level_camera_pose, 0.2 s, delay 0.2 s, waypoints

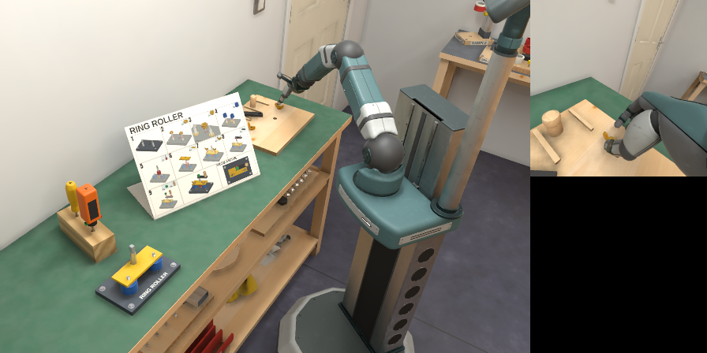R 134 1072 1888, -46 88 10, 26 3 96, 15, tips 15 26 124, 15 68 125, 6 44 74. Base. Camera 1133, 4 62 79, 100 -7 0
R534768722454588510526503596015t500500500i500500500m500500500 B500500500

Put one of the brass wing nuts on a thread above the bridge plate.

R533775722454588510526503597015 B500500499
